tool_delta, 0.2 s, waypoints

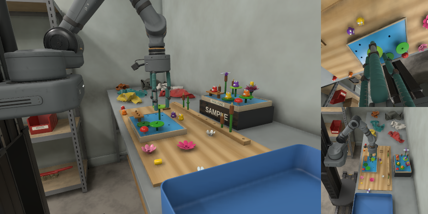R -14 186 715, -1 100 0, 63 1 -77, 52. Base. Camera 279, -1 26 96, 100 5 0

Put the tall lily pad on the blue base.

R500500505500500500494 B500500500
